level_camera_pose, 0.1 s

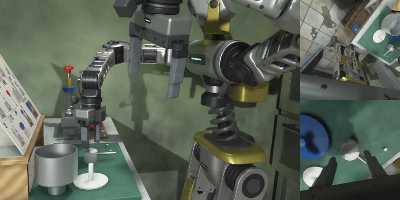R -184 334 951, 0 100 0, 37 0 93, 58. L 7 65 544, -7 97 24, -59 -24 77, 110. Base. Camera 416, 1 19 98, 100 -4 0
R454584488500600500537500593058 L502516386493597524441476577110 B500500500

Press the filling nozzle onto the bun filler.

R454584488500600500536500593058
